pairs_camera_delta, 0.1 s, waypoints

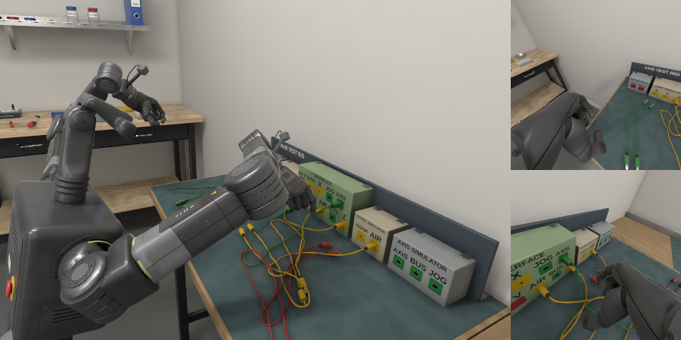R 130 104 949, 24 78 58, 71 26 -66, 45, tips 18 7 124, 15 92 125, 6 44 74, -10 40 66, -21 39 60. L -323 -153 1124, 46 85 25, -14 34 -93, 13, tips 17 -27 106, 17 -67 108, 6 -44 74, -10 -40 66, -21 -39 59. Base. Camera 531, 2 -94 -35

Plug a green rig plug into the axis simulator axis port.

R: position x=+0 y=+0 z=+0 rotation rx=-0.3 ry=-0.8 rz=+0.1 grip=+25 thumb thumb_x=-2 thumb_y=-18 thumb_z=+0 index index_x=+1 index_y=+14 index_z=-2 middle middle_x=+0 middle_y=+0 middle_z=+0 ring ring_x=+0 ring_y=+0 ring_z=-1 little little_x=+0 little_y=+0 little_z=+0 | L: position x=+0 y=+0 z=+0 grip=-1 thumb thumb_x=+0 thumb_y=+0 thumb_z=-1 index index_x=+0 index_y=+0 index_z=+0 middle middle_x=+0 middle_y=+0 middle_z=+0 ring ring_x=+0 ring_y=+0 ring_z=+0 little little_x=+0 little_y=+0 little_z=+0 | base forward=+0 left=+0 turn_left=+0.0
